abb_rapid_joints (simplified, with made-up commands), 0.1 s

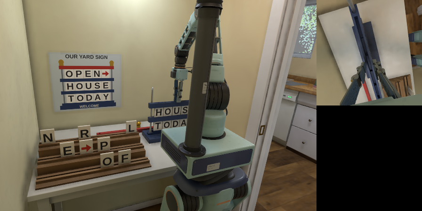R joints 19 23 7 104 -3 54 -102, 486 -112 248, 0 0 -100, -100 -1 0, 25. Torso joints 434. Base. Camera -571 482 572, 87 -39 -30, -39 -92 6
MoveAbsJ [19.4,22.5,7.0,104.1,-3.4,53.8,-101.7], v10, fine, tool0;
g_MoveTo 25.0;
Set_torso [434.1];
Set_base [0.0,0.0,0.0];

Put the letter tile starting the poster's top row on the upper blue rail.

MoveAbsJ [18.6,18.1,7.7,103.2,-2.8,59.2,-100.5], v300, fine, tool0;
g_MoveTo 23.9;
Set_base [-0.1,0.2,0.0];
